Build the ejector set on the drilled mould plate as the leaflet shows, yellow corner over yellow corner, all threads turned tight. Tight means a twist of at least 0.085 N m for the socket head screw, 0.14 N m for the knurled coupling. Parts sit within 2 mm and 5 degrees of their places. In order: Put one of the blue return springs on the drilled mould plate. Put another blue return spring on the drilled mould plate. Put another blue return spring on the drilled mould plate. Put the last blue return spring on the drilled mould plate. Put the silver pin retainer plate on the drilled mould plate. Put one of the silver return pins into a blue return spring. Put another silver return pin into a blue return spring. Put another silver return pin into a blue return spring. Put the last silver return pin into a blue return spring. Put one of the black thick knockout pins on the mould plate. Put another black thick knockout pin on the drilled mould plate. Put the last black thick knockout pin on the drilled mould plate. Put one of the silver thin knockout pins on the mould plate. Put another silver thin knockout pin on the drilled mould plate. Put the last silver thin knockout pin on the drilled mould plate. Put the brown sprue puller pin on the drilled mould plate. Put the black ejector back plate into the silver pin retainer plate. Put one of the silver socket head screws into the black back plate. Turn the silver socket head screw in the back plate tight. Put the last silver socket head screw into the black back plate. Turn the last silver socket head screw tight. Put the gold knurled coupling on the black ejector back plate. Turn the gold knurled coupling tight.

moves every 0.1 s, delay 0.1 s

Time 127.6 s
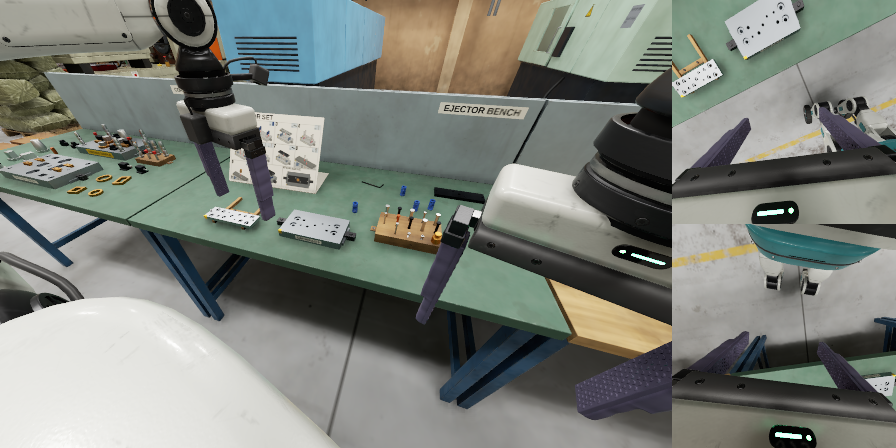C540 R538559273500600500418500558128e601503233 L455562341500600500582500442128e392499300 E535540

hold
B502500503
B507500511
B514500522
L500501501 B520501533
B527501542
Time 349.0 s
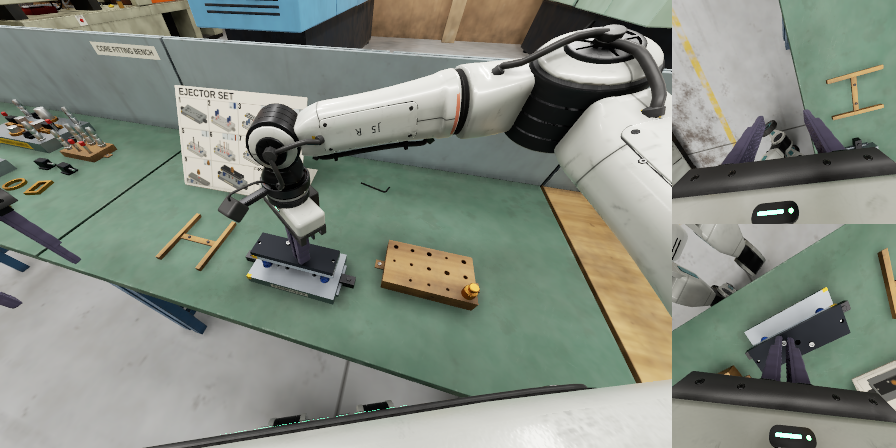C549 R481601316500600500458500591009e554518309 L381583295500600500540500592072e362534224 E493549

R499500500500557500500
R499500500500557501500
R499500500500556501500
R499500500500556501500
R499500500500557500500e497489497
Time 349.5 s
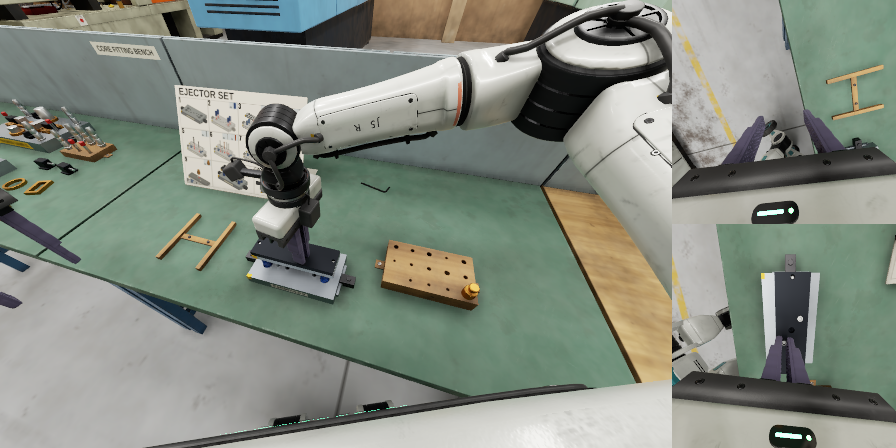C549 R481601316500600500560500580009e553515308 L381583295500600500540500592072e362534224 E493549

R499500501500557500500
R499500501500556500500
R499500501500556500500
R499500501500557500500
R500501501501557500500e495486494
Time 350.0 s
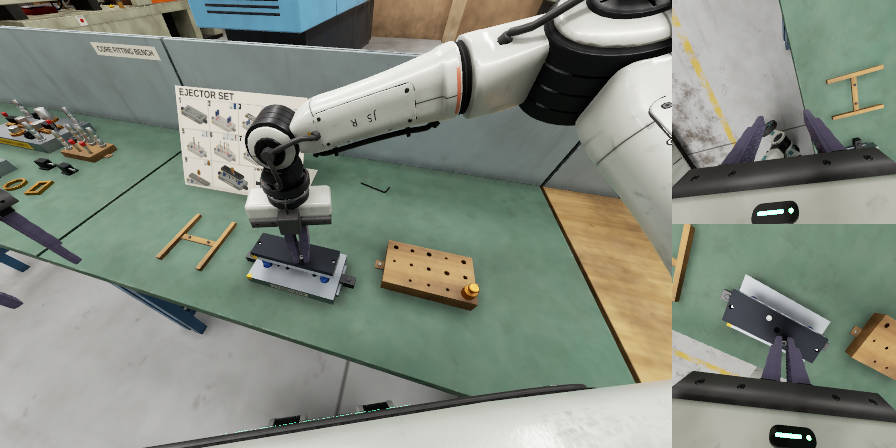C549 R481601316500600499599500484009e551510307 L381583295500600500540500592072e362534224 E493549

R500500501501557500500
R500500501500557500500
R500500500500556500500
R500500500500552500510
R500500500500533500509
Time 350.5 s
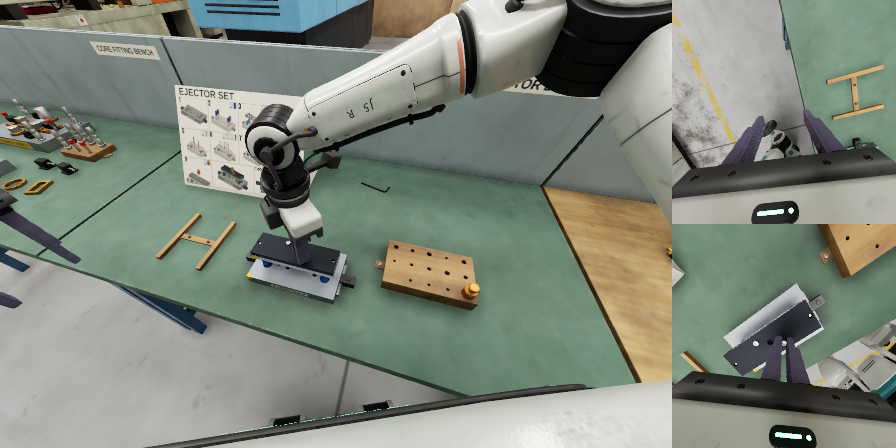C549 R481601316500600500534500406009e548502303 L381583295500600500540500592072e362534224 E493549

hold
hold
hold
R500501500
hold
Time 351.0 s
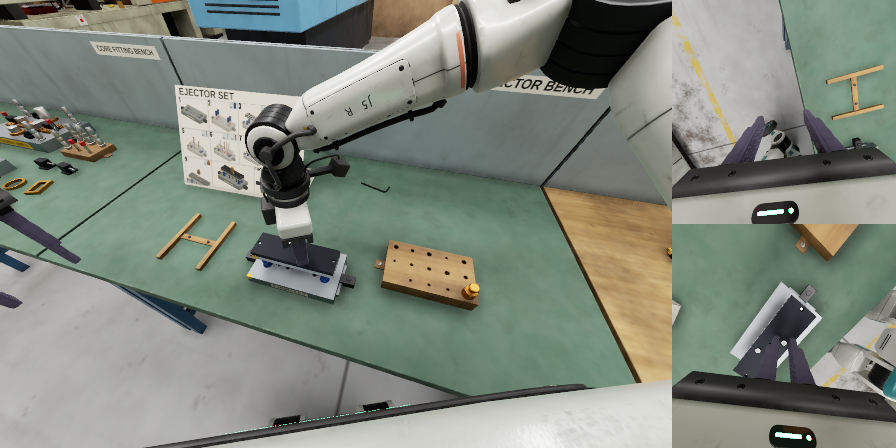C549 R481601316500600500525500403018e548502303 L381583295500600500540500592072e362534224 E493549

hold
hold
R500500500500476500500
R500500500500452500500
R500500501500445500500
R500500500501444500500
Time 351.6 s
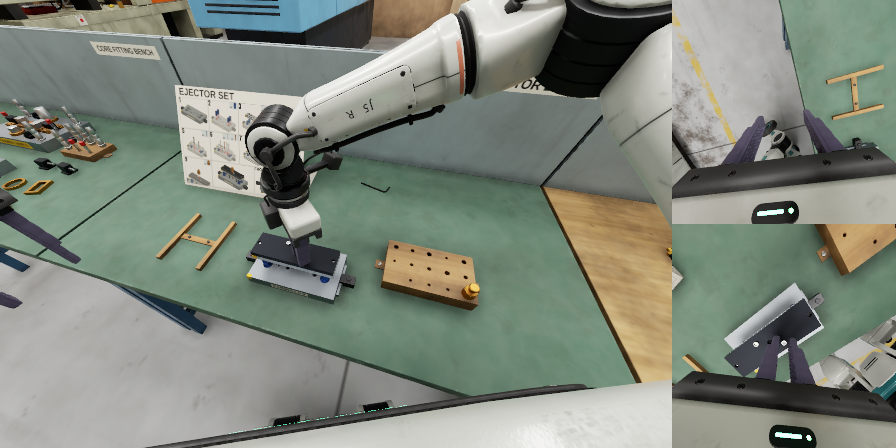C549 R481601316500600500566500425018e550506305 L381583295500600500540500592072e362534224 E493549

R500500500501443500500
R500500500500443500500
R500500500500444500500e503510504
R500500500500444500500
R500500500500443500500
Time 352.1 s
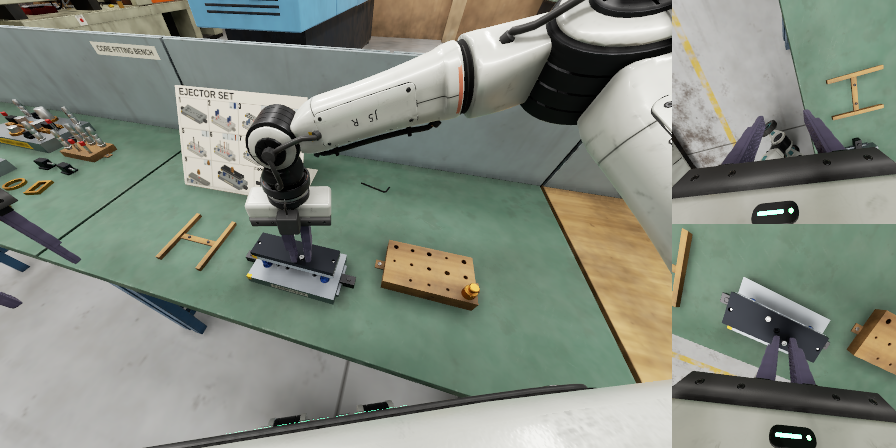C549 R481601316500600500597500522018e553512307 L381583295500600500540500592072e362534224 E493549

R500500501501443500500
R500500500501444500500
R500501499500444499500e501507502
R500500500500443500500
R500500500500443500500
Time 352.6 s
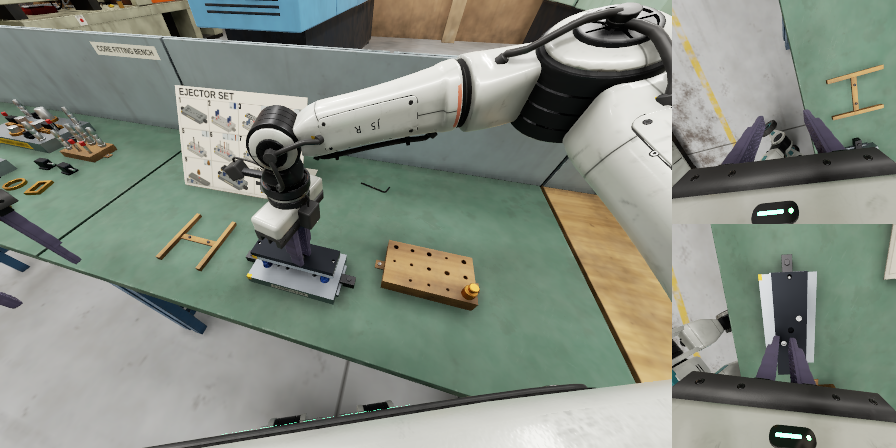C549 R481601316500600500526500597018e554517309 L381583295500600500540500592072e362534224 E493549

R500500500500443500500
R500500500500444500500
R500500500500444500500
R500500500500443499500e498502500
R500500500500443499500
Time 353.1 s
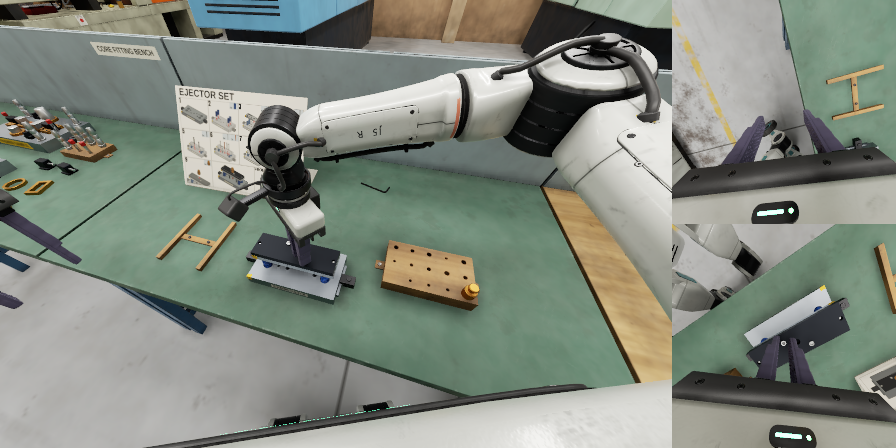C549 R481601316500600500427500568018e555521310 L381583295500600500540500592072e362534224 E493549

R500500500500443500500
R500500500500444500500
R500500500500444500500
R500500500500443500500
R500501500500443500500
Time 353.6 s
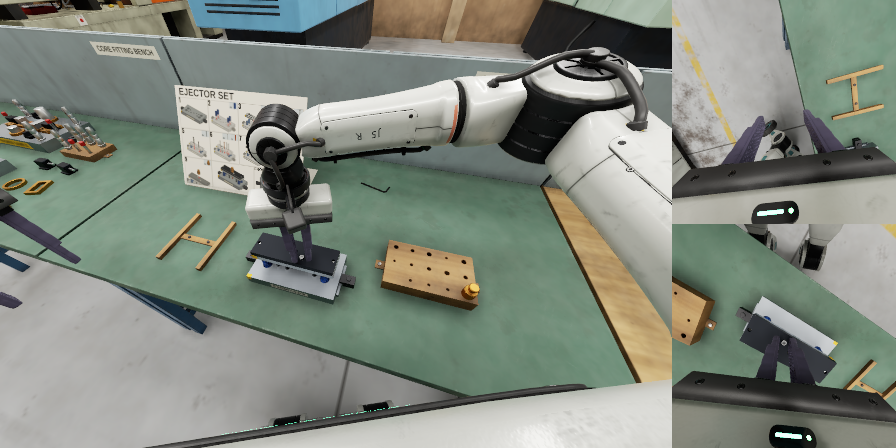C549 R481601316500600499406500467018e555524310 L381583295500600500540500592072e362534224 E493549

R500500500501443500500
R500500500501448500483e501500500
R500500500500468500500
R500500500500489500500
hold
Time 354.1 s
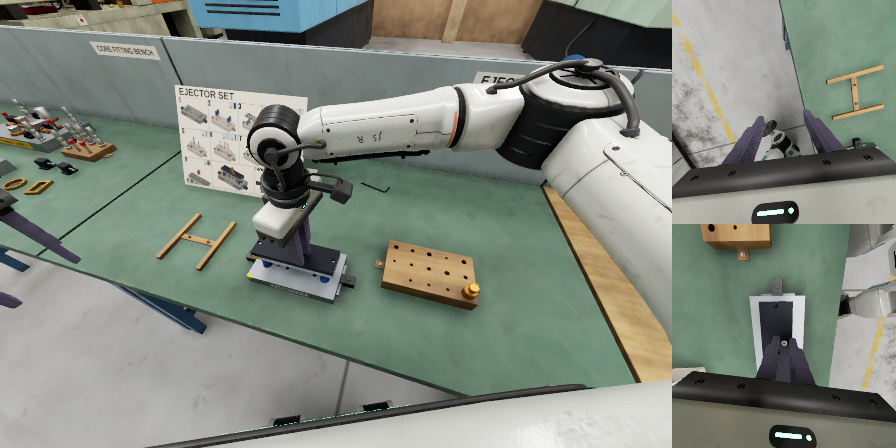C549 R481601316500600500461500408014e556525310 L381583295500600500540500592072e362534224 E493549

hold
hold
hold
hold
R500500500500524500500
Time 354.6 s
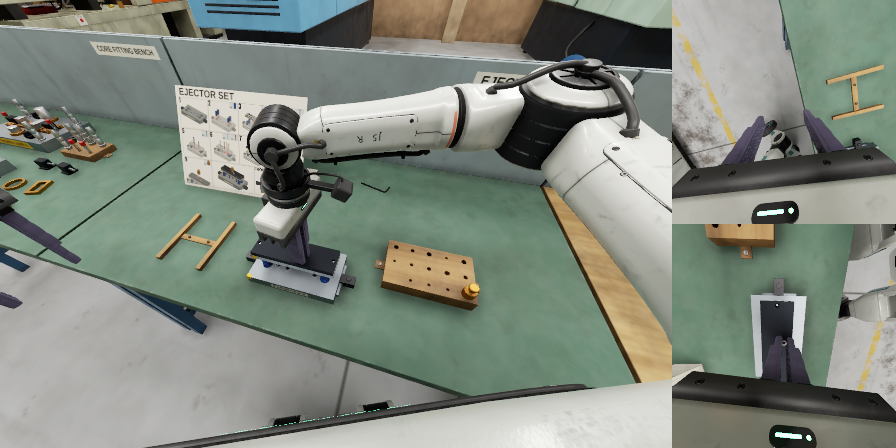C549 R481601316500600500461500408009e556525310 L381583295500600500540500592072e362534224 E493549

R500500500500548500500
R500500500500555500500
R500500500499556500500
R500500500499557500500
R500500500500557500500e499493499
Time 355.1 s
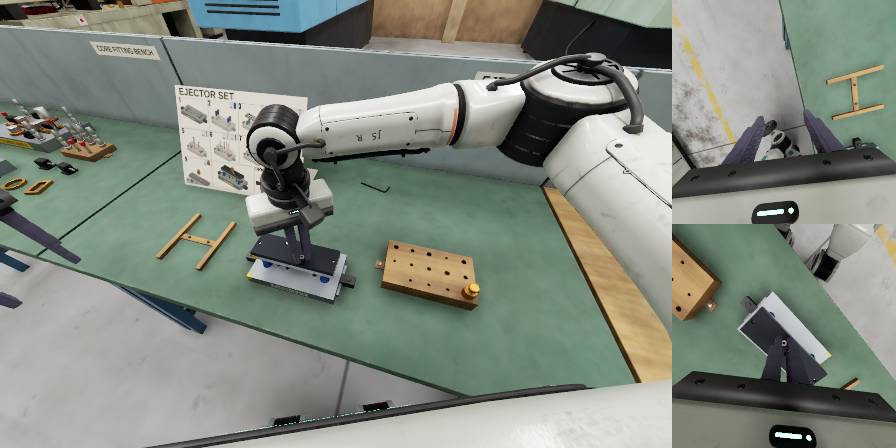C549 R481601316500600500401500484009e555524310 L381583295500600500540500592072e362534224 E493549

R500500500500556500500
R500500500500556500500
R500500500500557500500
R499500500500557501500e499491498
R499500500500556501500
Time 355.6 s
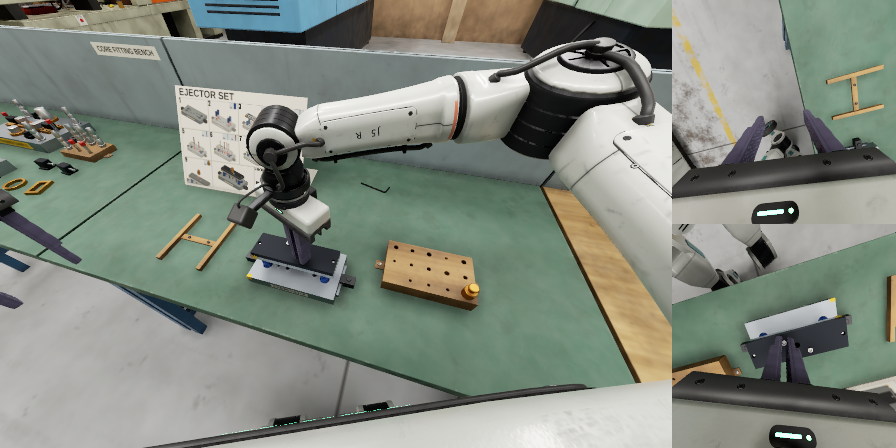C549 R481601316500600500440500580009e555520309 L381583295500600500540500592072e362534224 E493549

R499500500500556500500
R499500500500557500500
R499500500500557501500
R499500500500556501500
R499501500500556500500
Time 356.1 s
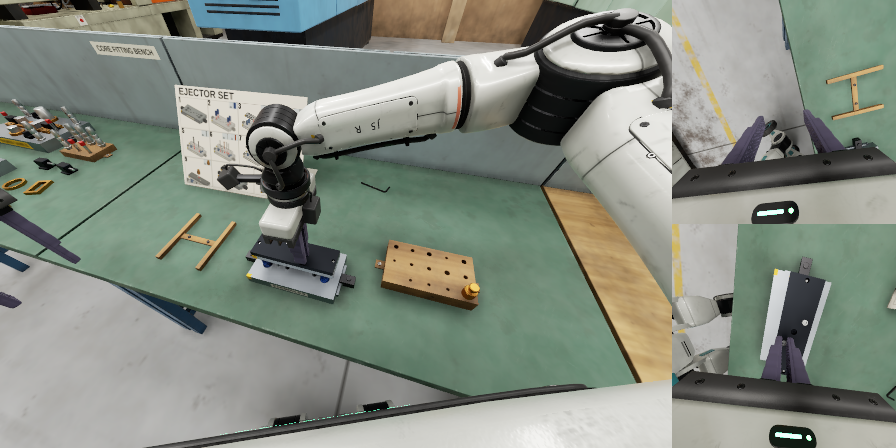C549 R481601316500600500542500591009e554516309 L381583295500600500540500592072e362534224 E493549

R499500501500557500500e496489497
R499500501500557500500
R499500501500556500500
R499500501501556500500
R500501501501557500500
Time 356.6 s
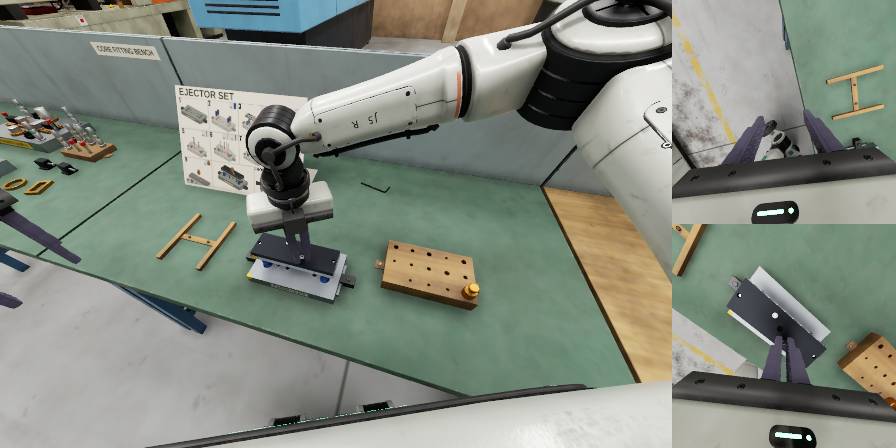C549 R481601316500600500600500506009e552511307 L381583295500600500540500592072e362534224 E493549

R500501501500557500500e496487495
R500501501500557500500
R500500501500557500500
R500501501500556500500
R500501501500552500510
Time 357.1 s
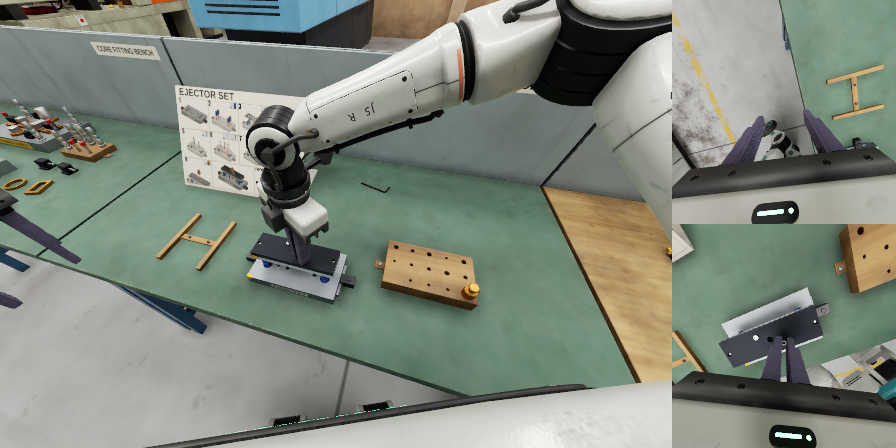C549 R481601316500600499552500414009e549504304 L381583295500600500540500592072e362534224 E493549

R500500501500533500509
hold
hold
hold
R500501500
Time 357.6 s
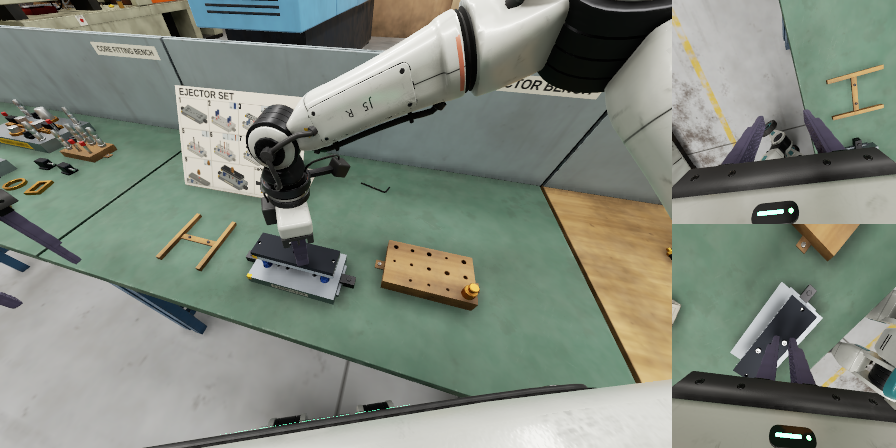C549 R481601316500600500525500403018e548502303 L381583295500600500540500592072e362534224 E493549

hold
hold
R500500499500476500500
R500500499501452500500
R501500500501444500500
R500500501500444499500
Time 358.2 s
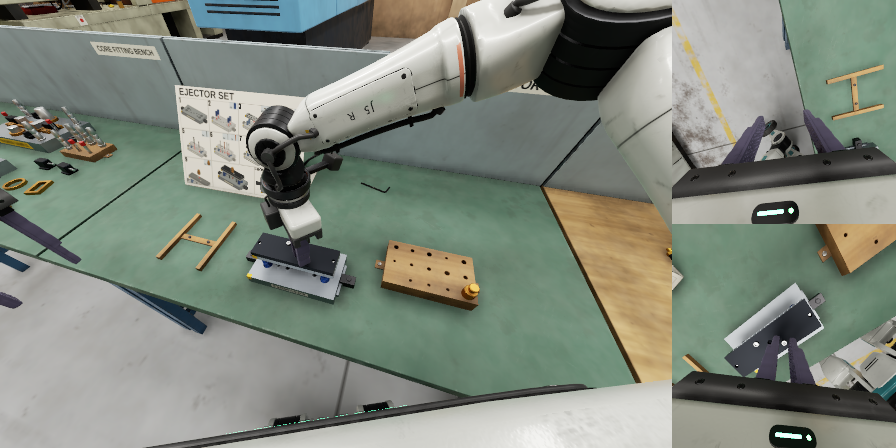C549 R481601316500600500566500425018e550506305 L381583295500600500540500592072e362534224 E493549

R500500500500444499500
R500500500500443500500
R500500500500443500500
R500501500500444500500
R500500500500444500500e503507502
